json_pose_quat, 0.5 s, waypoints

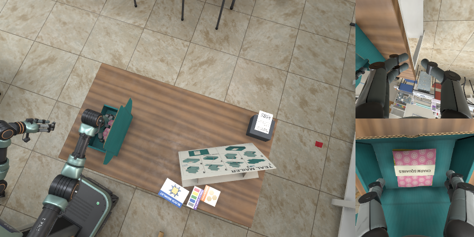R 647 -98 90, 0 0 -100, 98 20 0, 126, tips 0 -73 146, 12 72 147, -12 73 146. L 514 186 101, 47 -18 -86, -3 98 -21, 25, tips 0 22 145, 12 -21 146, -12 -20 146. Base. Camera 616 -557 1327, 21 13 -97, 50 -87 -1
{"right": {"position": [0.647, -0.098, 0.090], "rotation": [0.001, 0.634, 0.774, 0.000], "gripper": 0.126, "thumb": [0.000, -0.073, 0.146], "index": [0.012, 0.072, 0.147], "middle": [-0.012, 0.073, 0.146]}, "left": {"position": [0.514, 0.186, 0.101], "rotation": [0.241, -0.040, 0.965, -0.101], "gripper": 0.025, "thumb": [0.000, 0.022, 0.145], "index": [0.012, -0.021, 0.146], "middle": [-0.012, -0.020, 0.146]}, "base": [0.000, 0.000, 0.000]}

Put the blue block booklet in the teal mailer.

{"right": {"position": [0.678, -0.094, 0.215], "rotation": [-0.002, 0.632, 0.775, 0.000], "gripper": 0.089, "thumb": [0.000, -0.056, 0.146], "index": [0.012, 0.048, 0.147], "middle": [-0.012, 0.048, 0.147]}, "left": {"thumb": [0.000, 0.021, 0.145]}}
